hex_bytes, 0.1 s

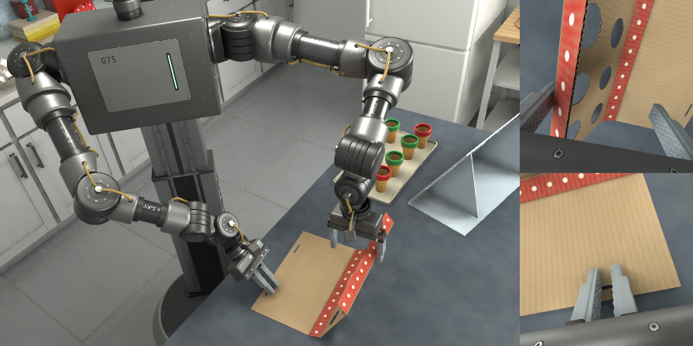R -81 1028 781, 55 77 -33, -51 0 -86, 13. L 137 903 779, 3 100 -2, -86 4 50, 106. Base. Camera 1905, -7 63 77, 99 11 0

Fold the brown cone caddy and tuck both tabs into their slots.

800800800800800800E0A8008987DA800800800095800800800
